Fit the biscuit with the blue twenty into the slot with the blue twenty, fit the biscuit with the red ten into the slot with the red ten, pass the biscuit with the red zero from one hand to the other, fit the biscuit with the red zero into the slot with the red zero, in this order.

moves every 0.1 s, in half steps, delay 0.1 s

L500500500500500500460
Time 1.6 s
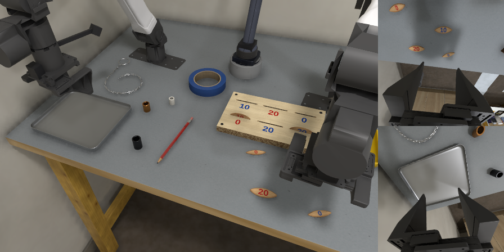C545 R422615404502600502588499452075 L552616334500600502588501452075

L501502508499508503460
L501504521496520508460
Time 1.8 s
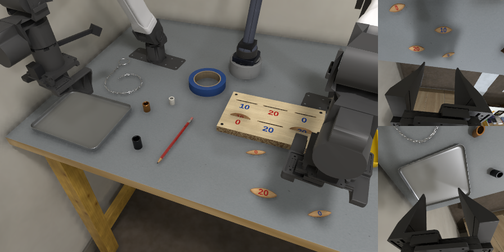C545 R422615404502600502588499452075 L552616334500600502588501452060

L504506541495536515474
L507504559493550522500
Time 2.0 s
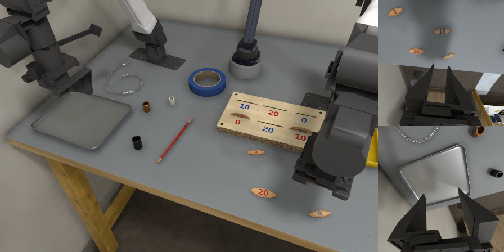C545 R422615404502600502588499452075 L553617336498600502584502446023

L507502572490560525500
L509504578491562527500
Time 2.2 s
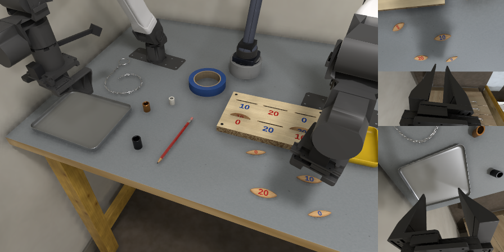C545 R422615404502600502588499452075 L553618342492600501574507433023

L512508579491564527500
L514510578491564527500
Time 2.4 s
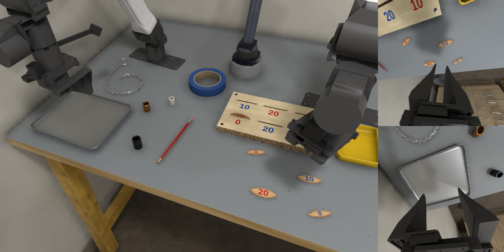C545 R422615404502600502588499452075 L554618348483599500558509419023

L514510578490564525500
L512510579490564525500
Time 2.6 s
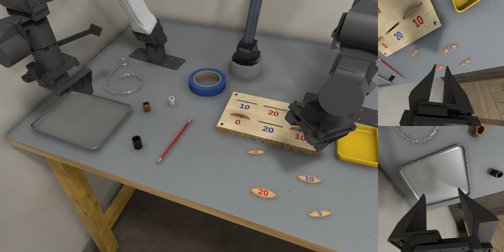C545 R422615404502600502588499452075 L556619355475597501540511409023

L514510584492566524500
L517512587494566525500
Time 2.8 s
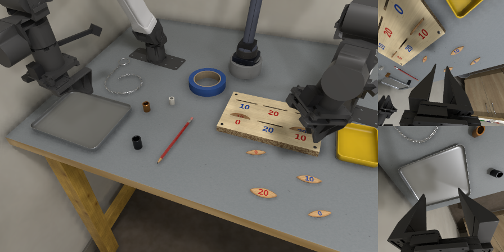C545 R422615404502600502588499452075 L557620362468595503520510402023

L516512586496562523500
L515514577497556520500
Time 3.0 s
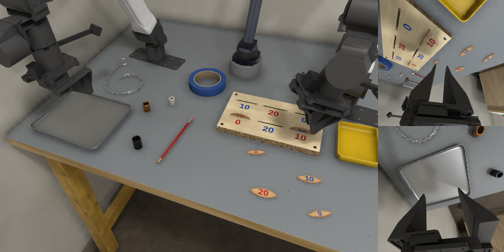C545 R422615404502600502588499452075 L558621369462592508498508400023

L512516568496548518500
L511516560497542516500
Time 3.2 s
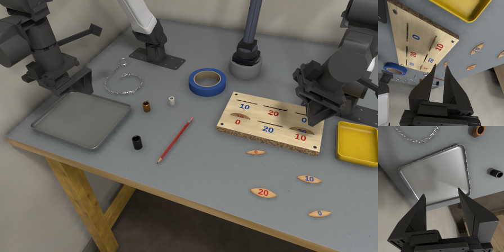C545 R422615404502600502588499452075 L560622375458590513481505402023

L508516546497534514500
L505516532498524511500
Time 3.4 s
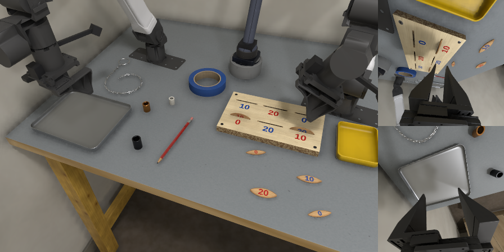C545 R422615404502600502588499452075 L561623381455588517467501406023

L501516521498516507500
L500516513
